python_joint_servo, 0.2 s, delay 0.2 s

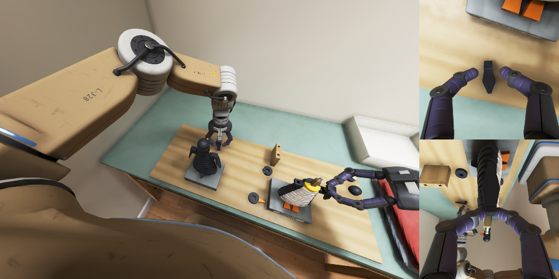R joints 114 72 -118 119 -47 30 -34, 328 -246 979, 0 67 -74, -100 0 0, 9, tips 0 -11 145, 0 14 146. L joints 98 -2 -126 63 -59 24 87, 457 115 844, -3 -1 -100, -31 95 0, 31, tips 0 24 146, 0 -24 146. Torso joints 496. Base. Head 20 52. Camera 93 23 1358, 58 21 -79, 34 -94 0
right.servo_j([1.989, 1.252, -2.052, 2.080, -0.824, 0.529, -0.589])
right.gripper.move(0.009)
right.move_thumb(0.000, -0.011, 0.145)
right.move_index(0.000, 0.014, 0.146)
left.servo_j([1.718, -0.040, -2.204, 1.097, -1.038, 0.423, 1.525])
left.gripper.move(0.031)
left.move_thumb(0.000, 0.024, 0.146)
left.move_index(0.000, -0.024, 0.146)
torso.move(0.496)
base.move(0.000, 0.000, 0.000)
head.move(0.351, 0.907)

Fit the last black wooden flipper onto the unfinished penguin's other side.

right.servo_j([1.975, 1.186, -2.058, 2.006, -0.842, 0.601, -0.621])
right.gripper.move(0.000)
right.move_thumb(0.000, 0.018, 0.127)
right.move_index(0.000, -0.029, 0.115)
left.servo_j([1.718, -0.040, -2.205, 1.095, -1.037, 0.425, 1.523])
left.gripper.move(0.032)
left.move_index(0.000, -0.023, 0.146)
head.move(0.348, 0.907)
